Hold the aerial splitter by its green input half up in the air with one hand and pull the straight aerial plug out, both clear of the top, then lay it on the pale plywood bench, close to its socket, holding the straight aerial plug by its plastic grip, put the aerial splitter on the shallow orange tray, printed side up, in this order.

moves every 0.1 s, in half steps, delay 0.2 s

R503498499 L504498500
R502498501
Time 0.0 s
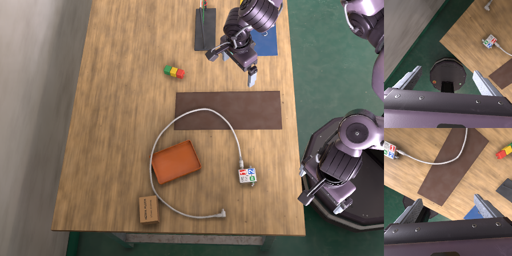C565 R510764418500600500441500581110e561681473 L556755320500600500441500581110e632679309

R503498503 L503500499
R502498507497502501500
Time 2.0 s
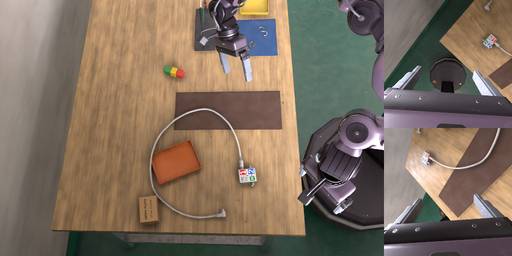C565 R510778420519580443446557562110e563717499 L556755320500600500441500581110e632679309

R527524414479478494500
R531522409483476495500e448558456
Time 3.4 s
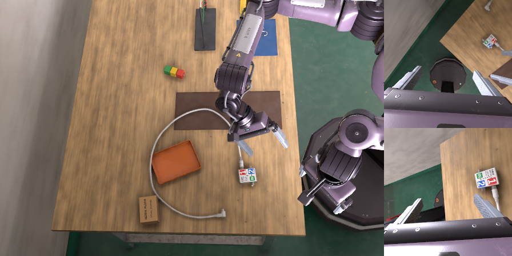C565 R530789362550578462416555502110e530731457 L556755320500600500441500581110e632679310

R480492490516484530500e503440437
R472488495516486530500e509440445
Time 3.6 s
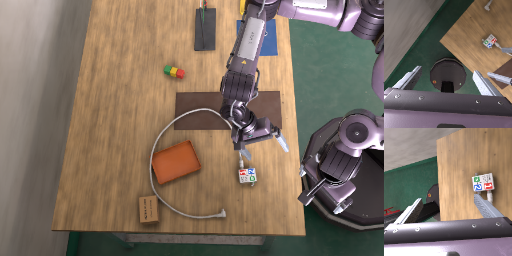C565 R529789359544585471411545498110e529724450 L556755320500600500441500581110e632678310

R470484499516490530500e513442449
R467482502514492529500e516444453
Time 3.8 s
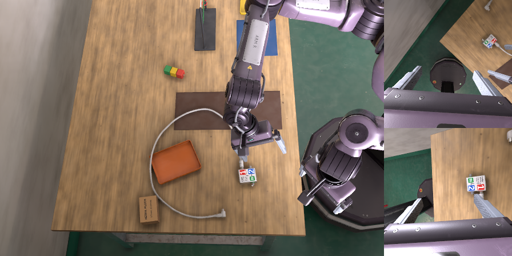C565 R526788359535591479407535495110e529718444 L556755320500600500441500581110e632678310

R465478506513494527500e518450460
R465476508512496524500e518454464
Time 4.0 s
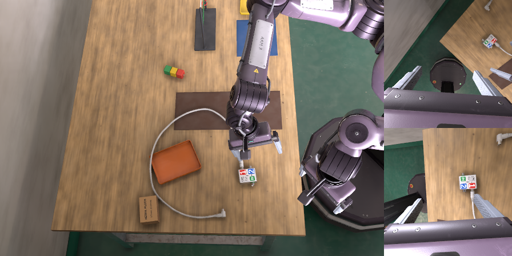C565 R522787359526596486403525494110e531711439 L556755320500600500441500581110e632679310

R467476508511496521500e519460469
R471476508510496519500e517468472
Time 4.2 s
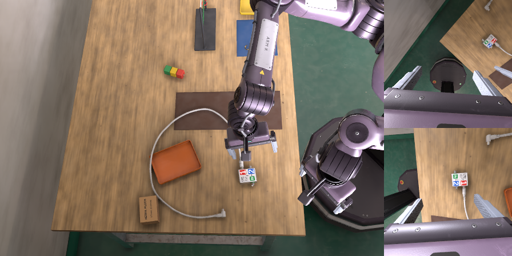C565 R518784359517598491402516493110e533705436 L556755320500600500441500581110e632678310

R476478506509498516500e516474476
R483482506506500513500e512480481
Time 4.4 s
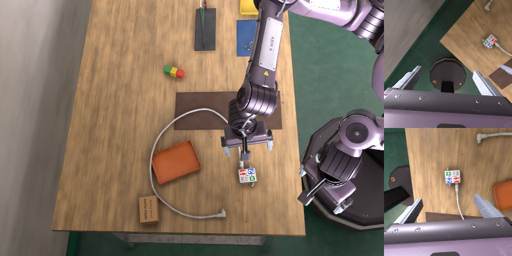C565 R514782360509599495401509492110e535700433 L556755320500600500441500581110e632678310

R488486504505500510500
R494492504
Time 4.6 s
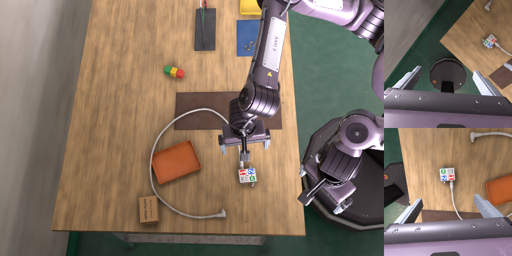C565 R511780361504600498400504491110e536697431 L556755320500600500441500581110e632678310

R499496502501500503500
R502498501
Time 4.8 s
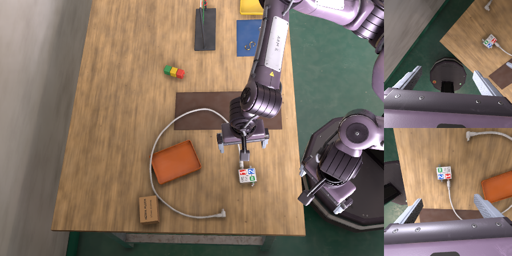C565 R510778361501600500400501491110e537696430 L556755320500600500441500581110e632678310

hold
hold
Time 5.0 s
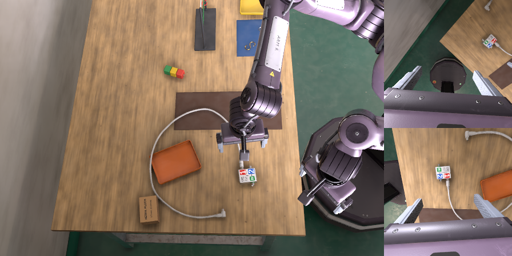C565 R510778362500600500400500491110e538695430 L556755320500600500441500581110e632678310

hold
hold
R506498500
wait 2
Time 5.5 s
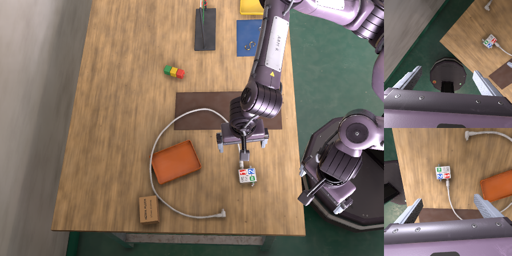C565 R510778361500600500400500491110e538695430 L556755320500600500441500581110e632678310

hold
R502510501500500500460 L497504503505500504460
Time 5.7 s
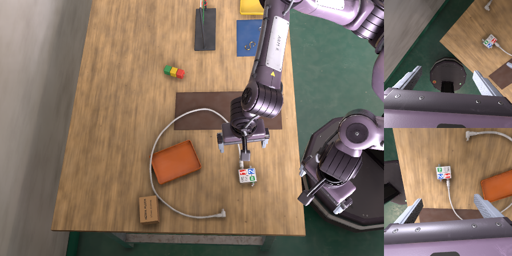C565 R510778361500600500400500491110e538695430 L556755320500600500441500581110e632678310

R504522501500500500460 L489512506512502507460
R504536501500500500460 L479524511523504513460
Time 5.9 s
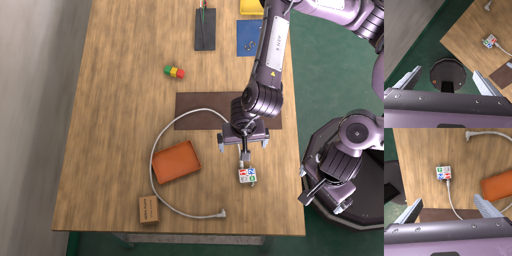C565 R510778361500600500400500491110e538695430 L556755320500600500441500581110e632678310

R502542501 L468534515533506519500
R501546503500500500461 L462540520541506522500
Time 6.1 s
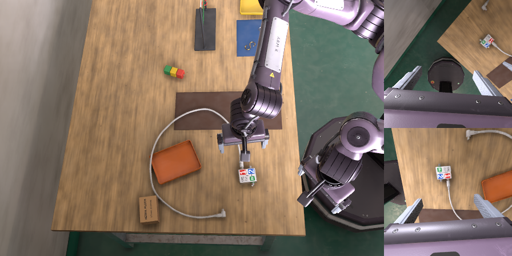C565 R510781362500600500400500491110e537696430 L554756321498600504441495581110e632680307

R502546501 L457542522542506523460
R502546501e493518491 L456542524544508524460
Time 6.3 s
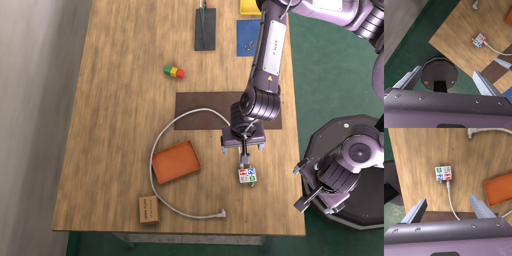C565 R510786362500600500400500491084e536699430 L551760323492598516444482581103e633685300

R503544503 L457540522545508526471
R503544503 L457540522545506526500
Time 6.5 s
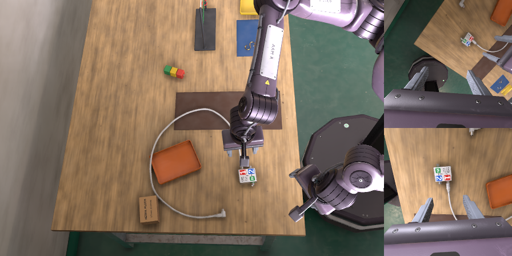C565 R510791362500600500400500491060e535701430 L546765325485594532448465578074e634693292

R503544503 L458538520545506526500e501588466
R501538503 L458538520545506526500
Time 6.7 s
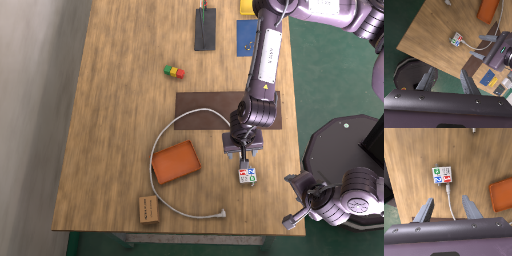C565 R510796362500600500400500491060e534703430 L541770328478585548454448572046e635703286

R501528503 L458538520544506526500
R501514503 L460538521544508526500
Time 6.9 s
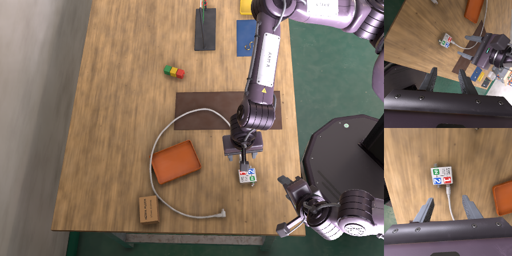C565 R510801362500600500400500491060e533706429 L536774330472573562461432562045e635712282

L460540519545508526500
L460544519546506525500
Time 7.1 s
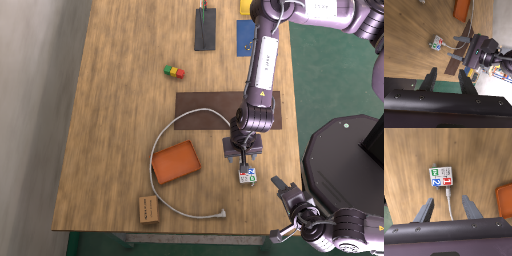C565 R510805362500600500400500491060e532707429 L531778332467559574469420551045e634722280

L461548517544506524500
L464548514540506524500
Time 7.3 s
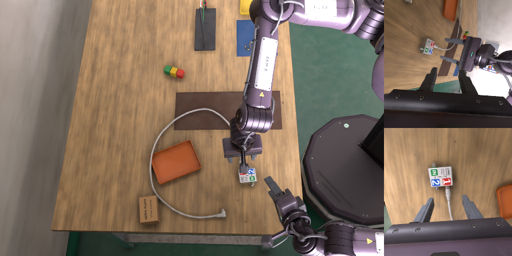C565 R510805363500600500400500491060e532708429 L526783334465542584479410537045e631733281

R502498501 L470544512537504521500
L479532509526502515500
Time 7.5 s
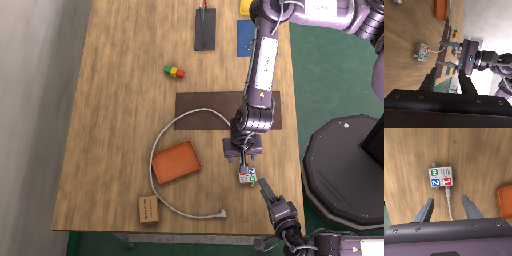C565 R510805362500600500400500491060e532708429 L522788336465524590488403521045e627745285

L490520509516502508500
L499506504509500506500
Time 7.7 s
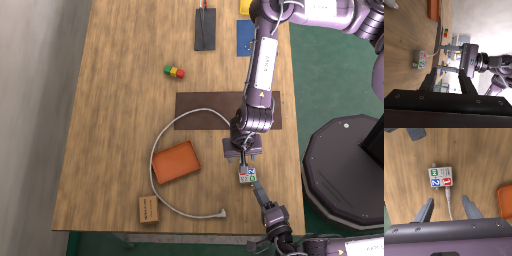C565 R510805362500600500400500491060e532708429 L518793337465509593496400508045e622755292

hold
hold
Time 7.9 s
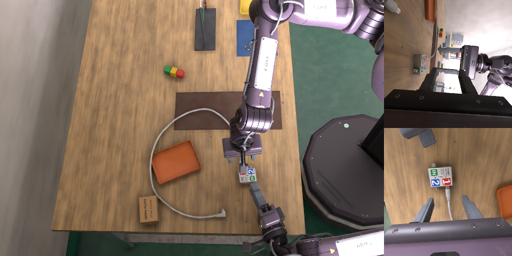C565 R510805362500600500400500491060e532708429 L517796338466501594499400501045e618759297

hold
hold
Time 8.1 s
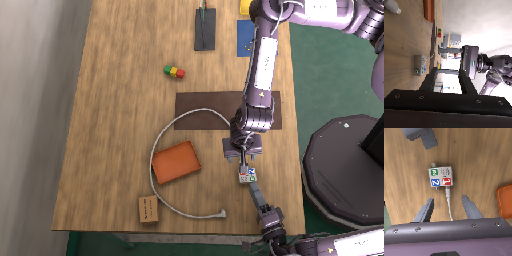C565 R510805362500600500400500491060e532708429 L516796338466499594500400500045e618760298

hold
L503496503
L506494502
hold
